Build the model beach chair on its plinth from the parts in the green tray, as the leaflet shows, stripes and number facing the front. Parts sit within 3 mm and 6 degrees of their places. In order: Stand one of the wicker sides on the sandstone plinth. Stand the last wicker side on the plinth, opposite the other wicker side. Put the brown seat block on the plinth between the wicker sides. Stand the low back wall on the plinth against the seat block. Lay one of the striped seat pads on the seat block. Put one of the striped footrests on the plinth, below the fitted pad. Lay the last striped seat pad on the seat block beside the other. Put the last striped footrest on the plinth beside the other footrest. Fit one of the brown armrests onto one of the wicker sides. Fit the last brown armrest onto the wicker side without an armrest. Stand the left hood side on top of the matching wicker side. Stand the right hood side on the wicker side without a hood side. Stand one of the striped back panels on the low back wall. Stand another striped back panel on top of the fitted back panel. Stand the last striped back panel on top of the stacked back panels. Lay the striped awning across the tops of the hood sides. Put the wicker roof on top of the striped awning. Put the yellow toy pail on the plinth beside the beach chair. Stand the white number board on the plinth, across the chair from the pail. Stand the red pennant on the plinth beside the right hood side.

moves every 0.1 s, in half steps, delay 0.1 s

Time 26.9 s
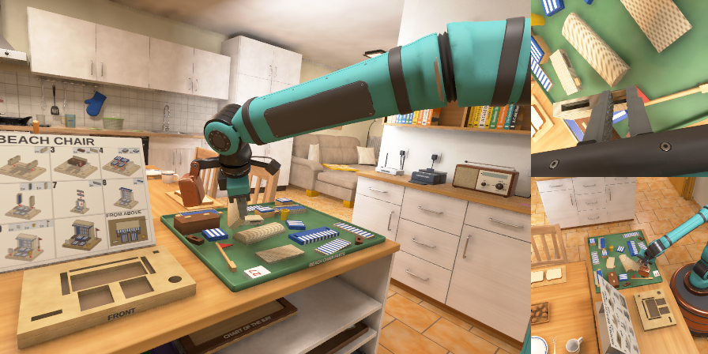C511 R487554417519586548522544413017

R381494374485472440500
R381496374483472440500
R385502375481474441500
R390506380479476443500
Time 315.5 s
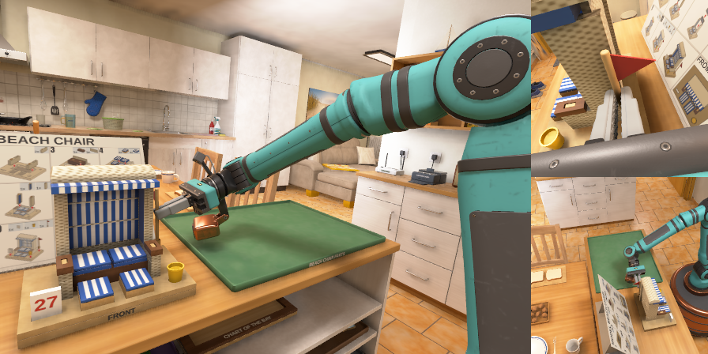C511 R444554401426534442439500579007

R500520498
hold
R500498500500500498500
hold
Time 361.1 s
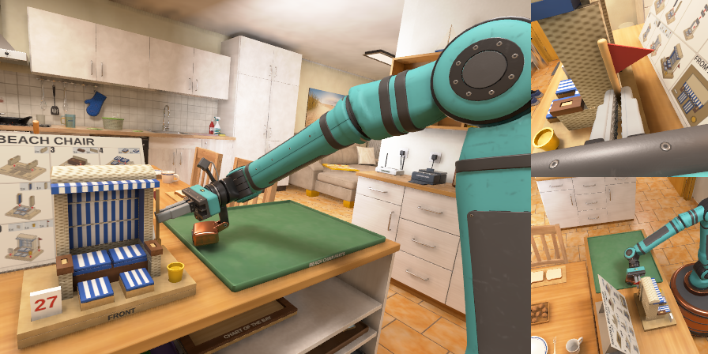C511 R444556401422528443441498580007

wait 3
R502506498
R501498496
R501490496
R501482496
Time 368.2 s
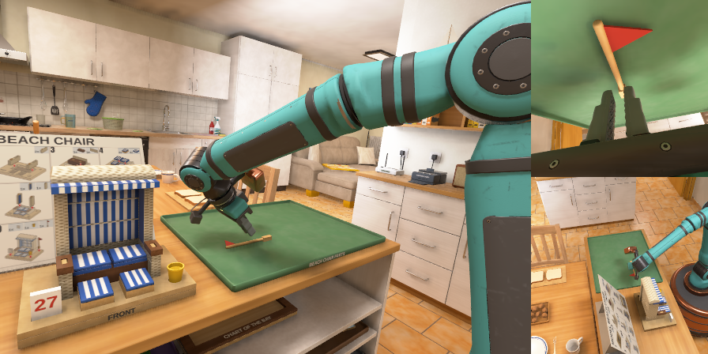C511 R497573434554573542439500580013

hold
hold
hold
hold
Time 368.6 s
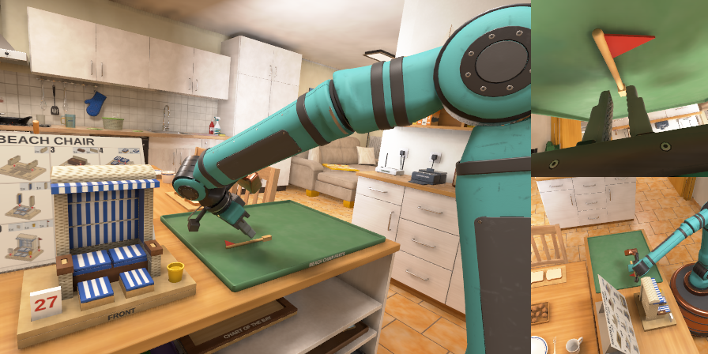C511 R497574434557570544439500579018

hold
R502510500
R504520499500502500500
R504528499
R502526500
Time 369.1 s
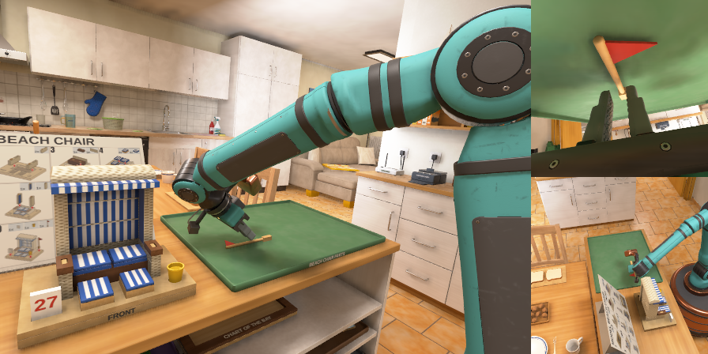C511 R497577434557570543440500580018

R502518498
R502508498500500500483
R502502498
hold
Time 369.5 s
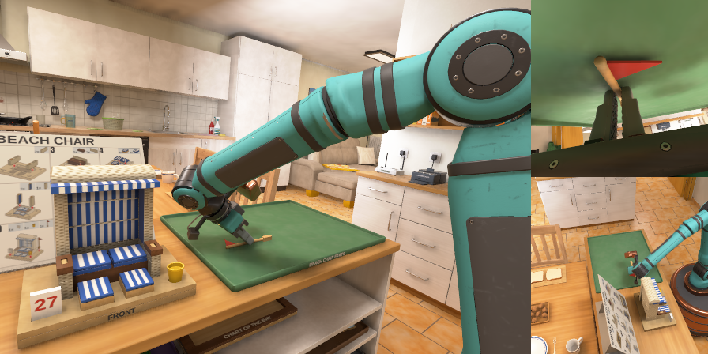C511 R497579434558569543440500580006

hold
R502496500
R502482500
R500464498499500504500
R493436493492500512500
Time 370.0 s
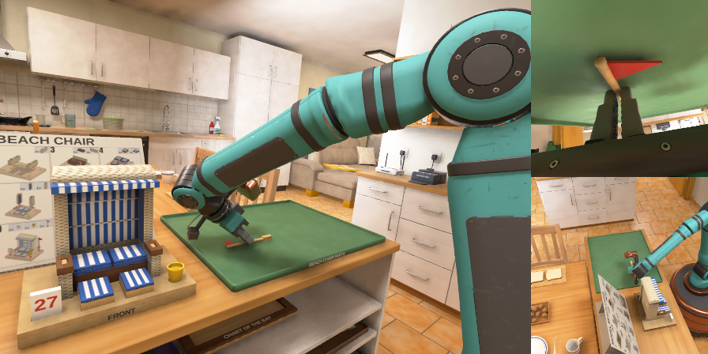C511 R497577434558570543440500580006

R483414487482500524500
R465406478466500545500
R447406469451500566500
R432416462440500583500
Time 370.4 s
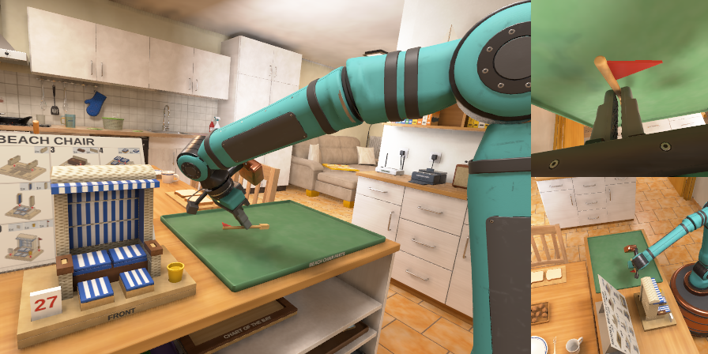C511 R493564431542585531440501580006

R423426458434500590500
R418438454430500595500
R416444455430500595500
R420452456432500594500
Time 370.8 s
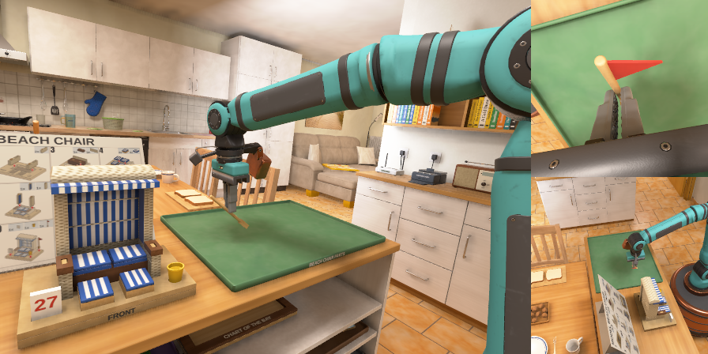C511 R480554424495600495440501580006

R425458461437500587500
R437470467445500577500
R450482475455500563500
R466494482466500547500
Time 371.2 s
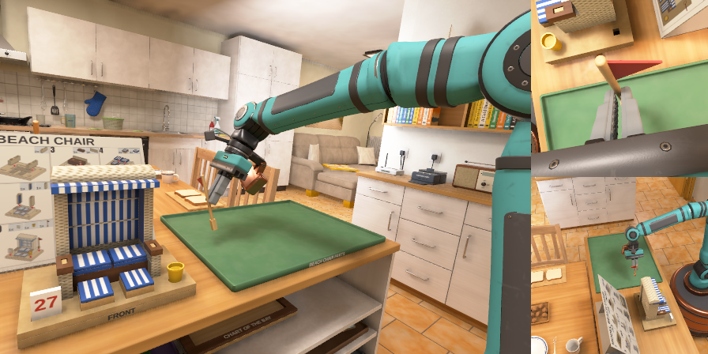C511 R469549418455582465439500579006

R479504488477500531500
R490508492
R497506494493500507500
R499502496
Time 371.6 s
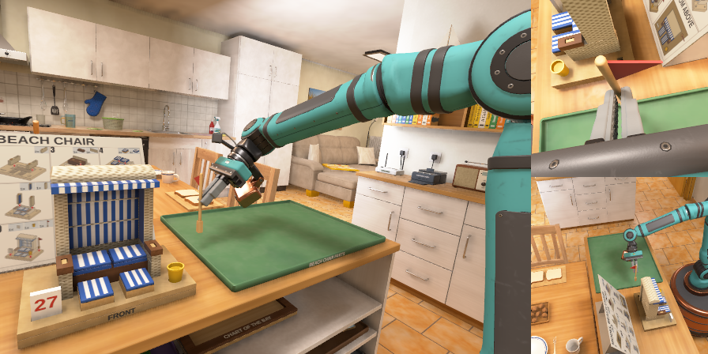C511 R466550417445571457439500579006

hold
hold
hold
R495488495
R485480487
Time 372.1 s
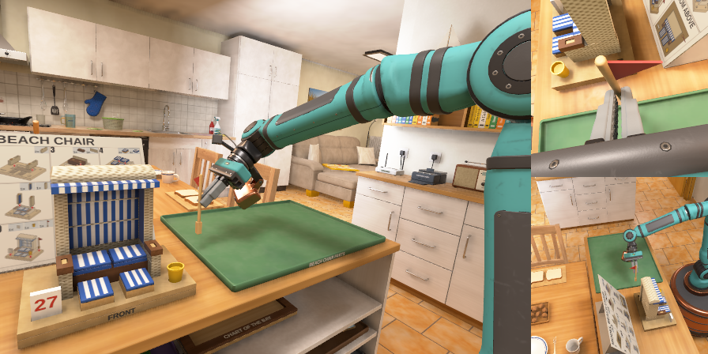C511 R466550417444571457439500579006

R464476470
R442480454500498502500
R423494439
R412508433
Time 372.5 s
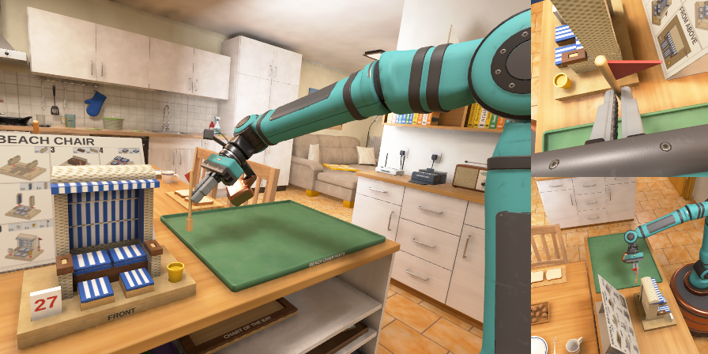C511 R458548411445571456438500579006

R421526440
R438536451
R463536468498498502500
R483530483
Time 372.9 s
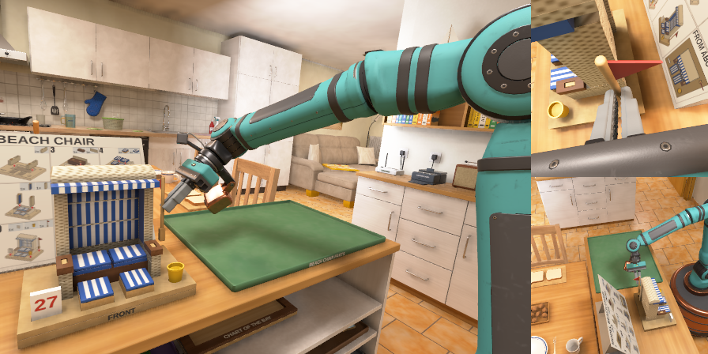C511 R446553402445570456438500578006

R495518495
R500510498500500500500
hold
hold
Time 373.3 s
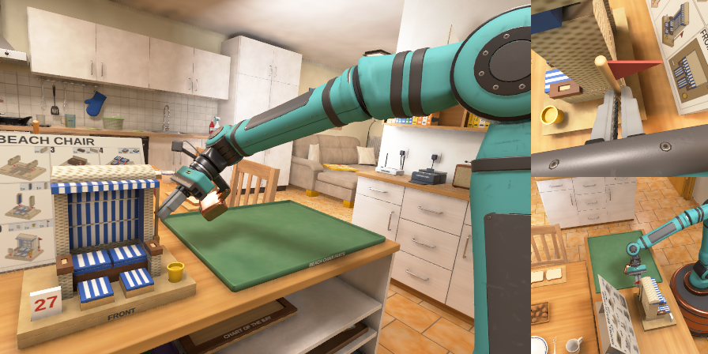C511 R445556402444570455437500578006

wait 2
R502498498
R502502498
R502506498
R502510498
R502512500
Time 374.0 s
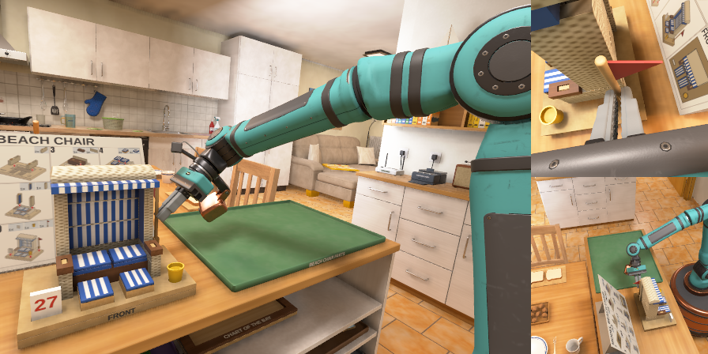C511 R445557401445570455437500578006

R502514500
R502514500
R502516500
R502498500500500500500
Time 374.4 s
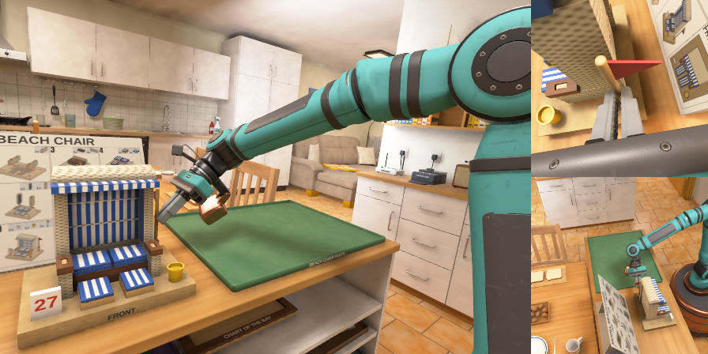C511 R445558402444569455437500578006

R502498498502500498500
hold
hold
R502498498
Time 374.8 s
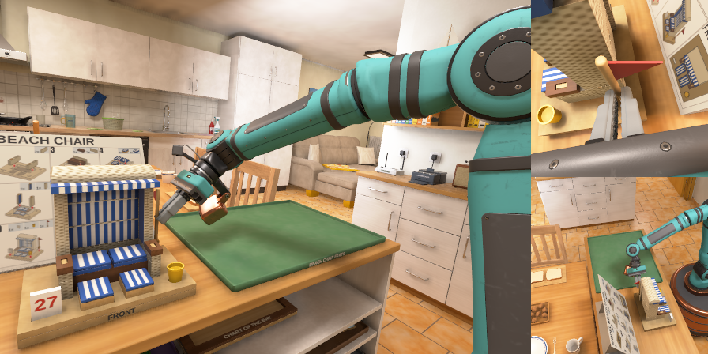C511 R445558402444570455437500578006

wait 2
R502496498502500498500
R502494498
R502492498
hold
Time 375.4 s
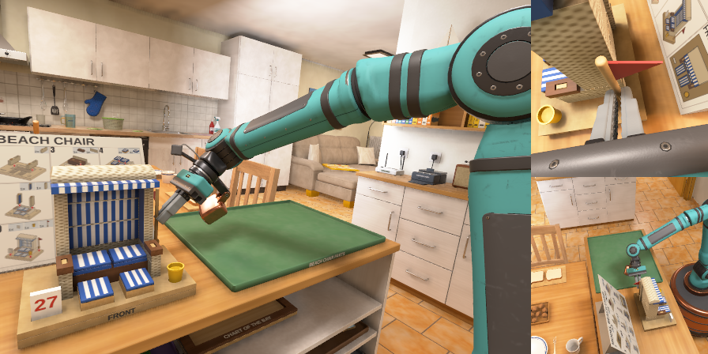C511 R445558401445571456437500578006

hold
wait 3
R502496500
R502500500
R502504500
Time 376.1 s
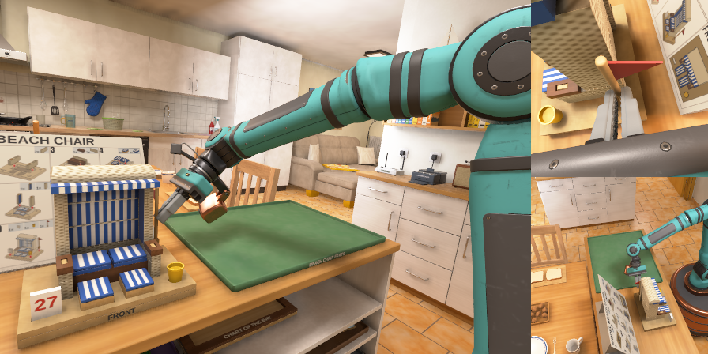C511 R445557401445571456437500578006

R502510500
R502512500
R504514499
hold
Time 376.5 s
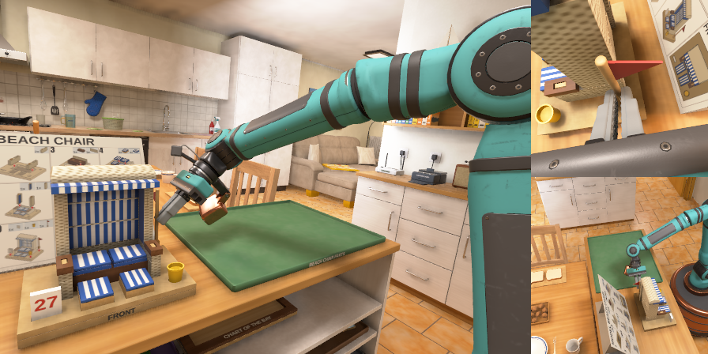C511 R445559402445571455437500578006

hold
R502498500
hold
hold
R502496498500500500510
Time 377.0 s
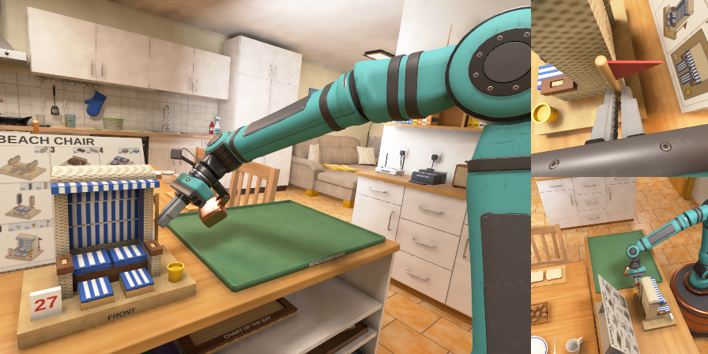C511 R445560402445571456437500578006

R502496498500500500506
hold
hold
R502496500500498502500
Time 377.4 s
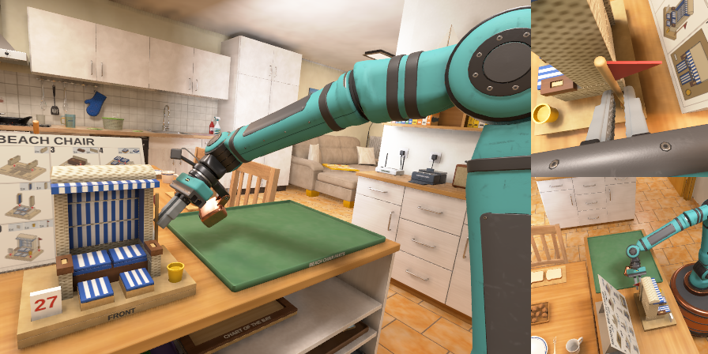C511 R445560402445571455437500578012

R502496500498492502500
R502496500498482502500
R502496500496468503500
R502496498497456505500
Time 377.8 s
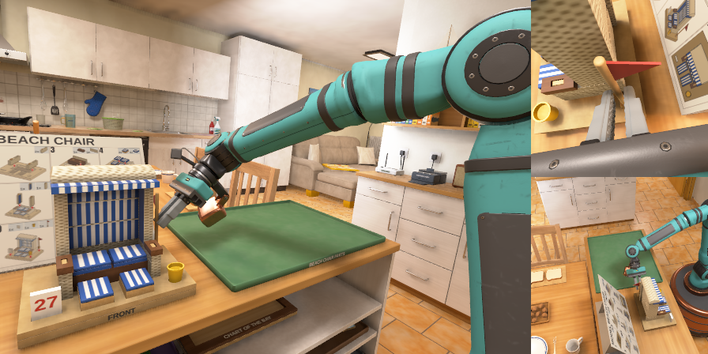C511 R445560402447570452433500574012

R502498498495444505500
R502498498495438505500
R500498500493436503500
R500496500493440503500
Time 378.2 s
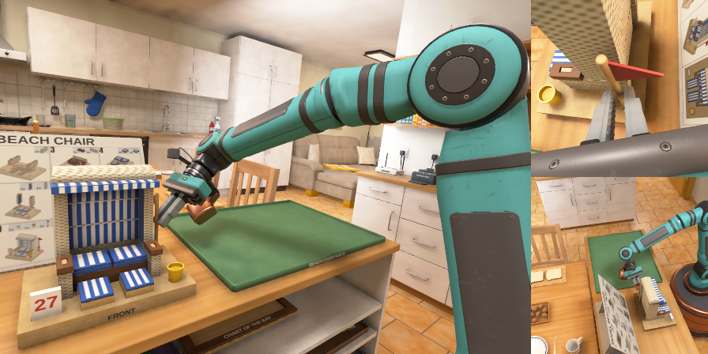C511 R445560402462568437414500551012

R502498500494448501500
R502496498494460501500
R502498498496470501500
R502496498496478501488
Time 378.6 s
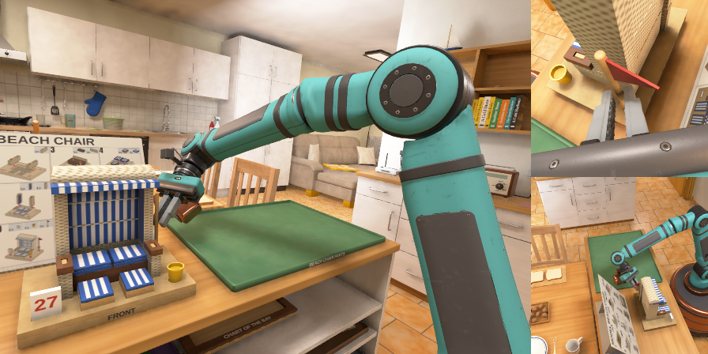C511 R445560402481565426403500525012

hold
hold
hold
hold
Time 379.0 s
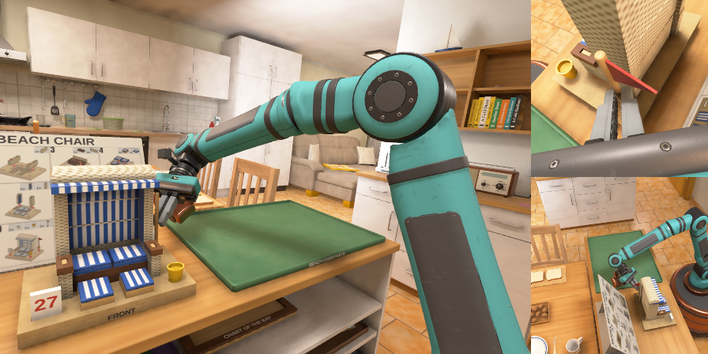C511 R445560402486564424402500518007

hold
R502486500
R502474500500502502500
R504470497500512502500
R504474497500524500500
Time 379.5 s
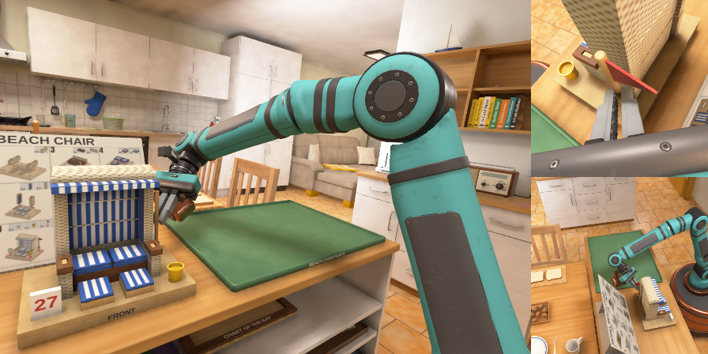C511 R445557402485564425402500519007

R504482497500542500500
R504488497502558500500
R504492497502572500500
R504496497502582500500
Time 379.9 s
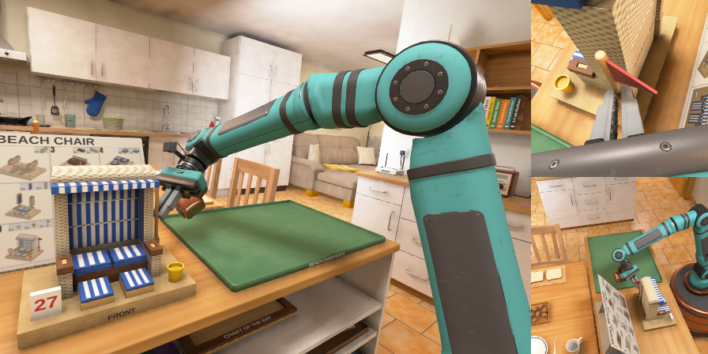C511 R445555401465564432411500545007

R502498498502586500500
R502498500502588500500
R502498500502588500500
R504498499500590502500
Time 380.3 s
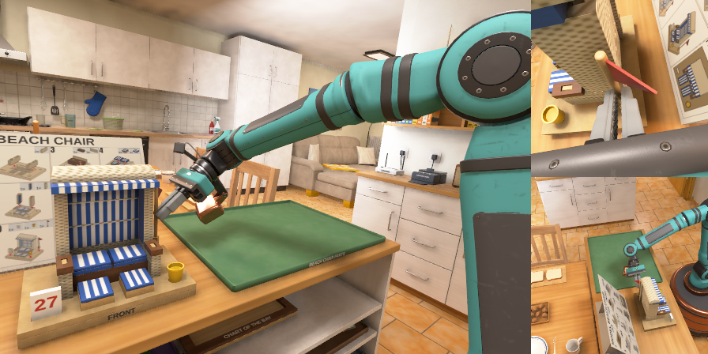C511 R445556401436565459447500585007

R504500499500588502500
R506500497502584500500
R504498497502576500500
R504498497502566500500
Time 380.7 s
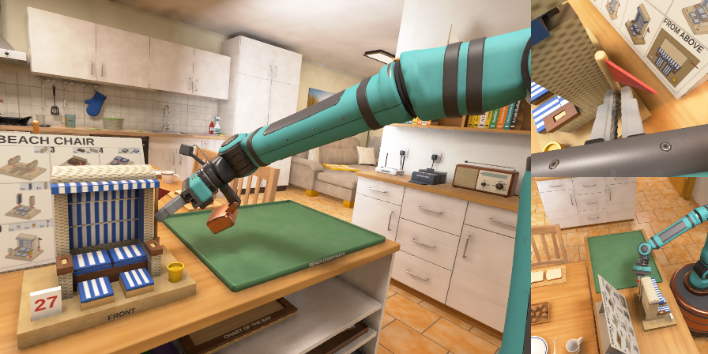C511 R445556401425565488485500599007

R502498498500552502500
R502498498500540502500
R502496500500528500500
R504496497500518500500
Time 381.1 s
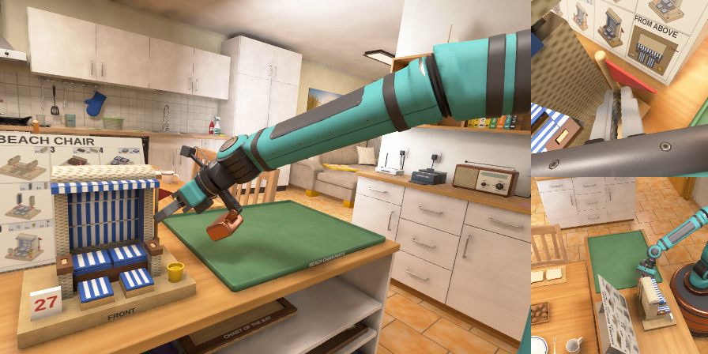C511 R445556401424564508510500599007

R504496499500512500500
R502498498500510500500
R502498498502510500500
R502498498502510500500
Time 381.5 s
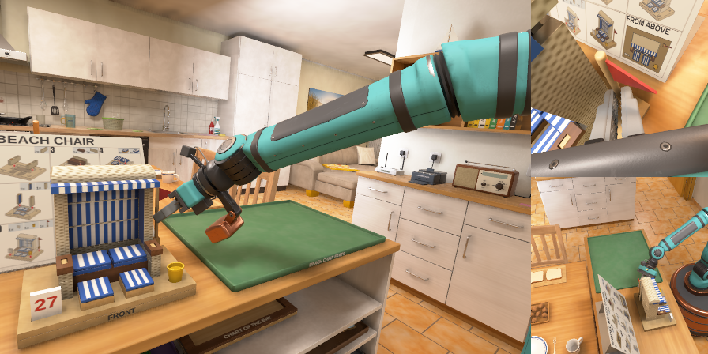C511 R445556401425565513517500599007

R502496498500508500500
R502496500500508500500
hold
hold
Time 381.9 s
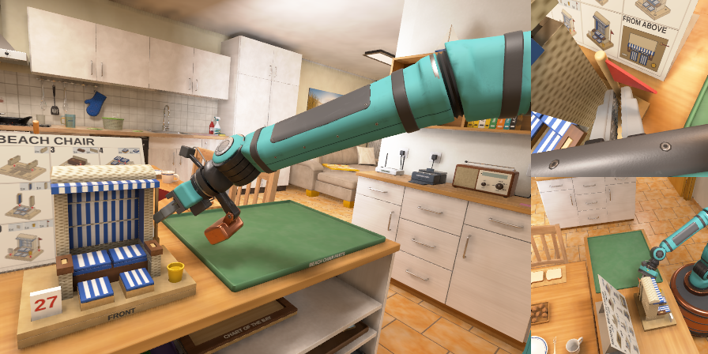C511 R445556401426565516521500598007

hold
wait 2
R504500497
R504502497
R504506497
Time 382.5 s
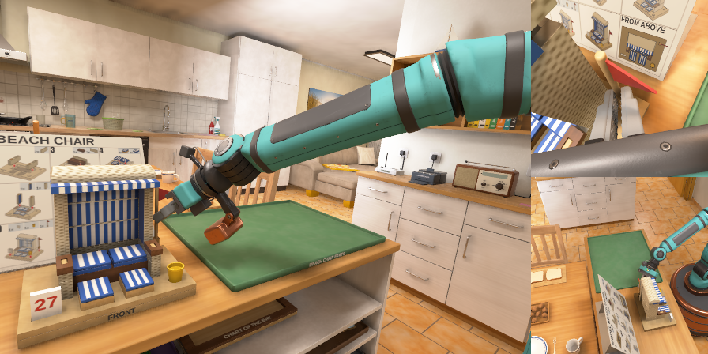C511 R445556401426565517522500598007

R504510497
R502512498
R502512498
R502512498
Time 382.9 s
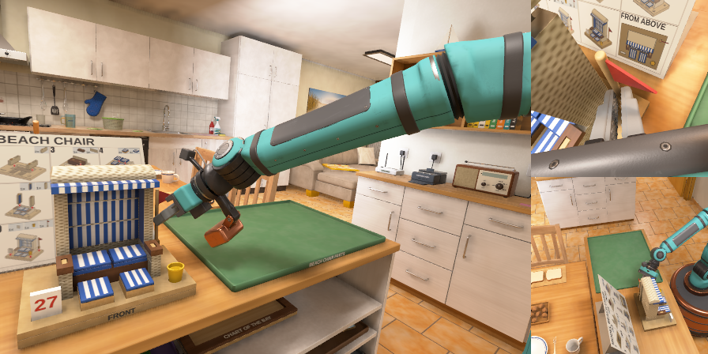C511 R445558401426565517522500598007

R502510500
R502506500
hold
R502500500500502500500
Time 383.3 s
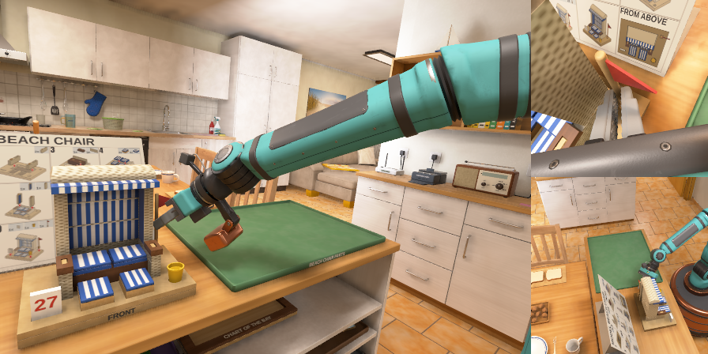C511 R445560401426565517522500598007

hold
hold
hold
R502496500500500500500
hold
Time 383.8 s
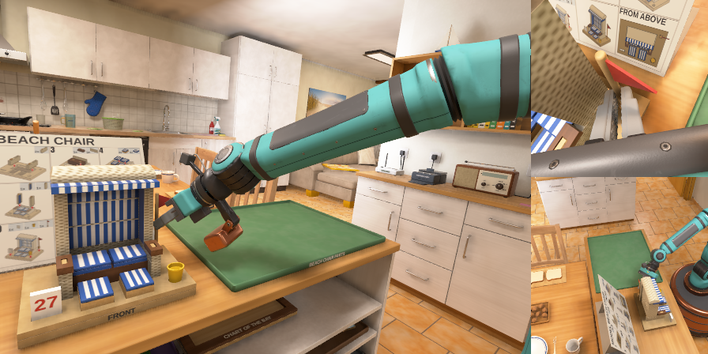C511 R445560401426565517522500597007

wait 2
R502498498500500500510
R502498498500500500509
hold
R509492496
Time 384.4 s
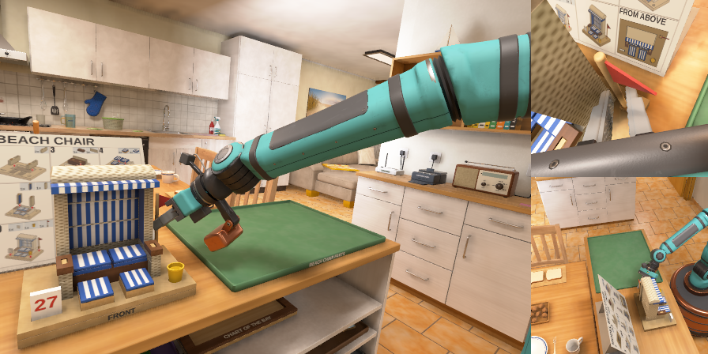C511 R445560401426565517522500597016

R521482494
R541464490
R560444485
R578424481
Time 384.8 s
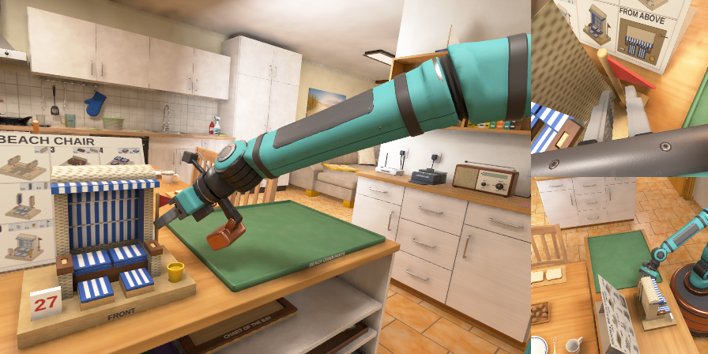C511 R449557400426565517522500597016

R589406477
R585400478
R576402482500500500534
R561414487
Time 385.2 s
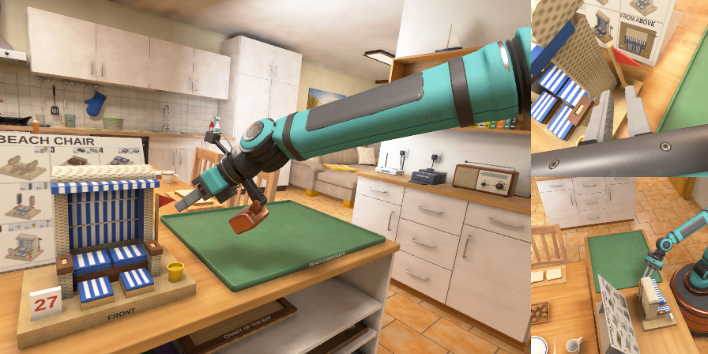C511 R462543397426565517522500597018

R545430489
R531458492
R517488495
R507502497
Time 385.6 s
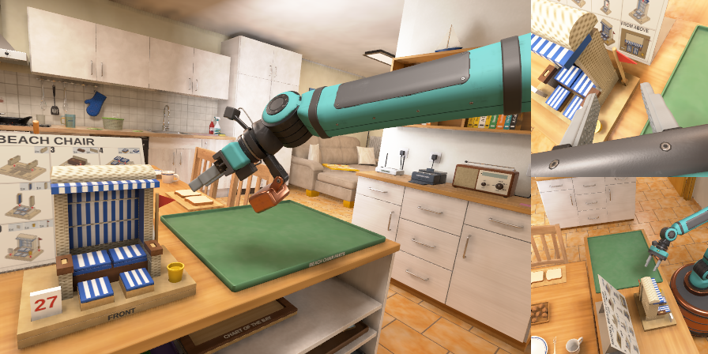C511 R469533395426565517522500597050

R504506497
hold
hold
hold
